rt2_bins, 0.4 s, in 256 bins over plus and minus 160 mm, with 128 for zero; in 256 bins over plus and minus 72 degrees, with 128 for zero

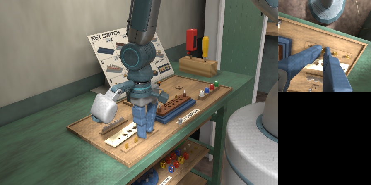R 345 238 28, -1 1 -100, -39 92 1, 10. Camera -243 485 442, 85 -35 -40, -41 -91 -6

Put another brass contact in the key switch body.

0 137 115 164 128 128 128 237
